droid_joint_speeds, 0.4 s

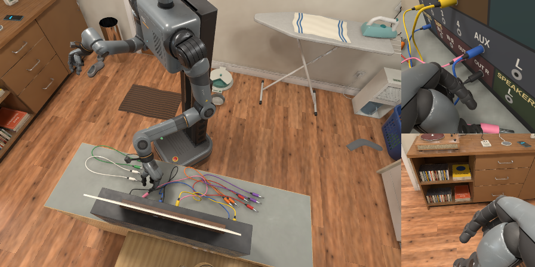R joints -6 21 -19 134 -15 -96 104, 483 -254 252, 46 30 -83, 32 -93 -16, 11, tips 17 27 124, 25 65 125, 6 44 75, -13 40 67. L joints -11 17 -6 102 -25 -86 137, 443 446 76, 49 13 -86, 45 -88 12, 11, tips 17 -27 124, 25 -65 125, 6 -44 75, -13 -40 67. Torso joints 797. Base. Camera 456 823 1076, -32 -41 -85, -83 56 5

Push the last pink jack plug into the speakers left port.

[0.00, 0.00, 0.00, 0.00, 0.00, 0.00, 0.00, 0.88, 0.000, 0.000, 0.000, 0.000, 0.000, 0.000, 0.000, 0.000, 0.000, 0.000, 0.000, 0.000, -0.11, 0.08, -0.03, -0.03, 0.06, 0.29, -0.13, 0.89, 0.000, 0.000, 0.000, 0.000, 0.000, 0.000, 0.000, 0.000, 0.000, 0.000, 0.000, 0.000, 0.000, 0.000, 0.000, 0.000]
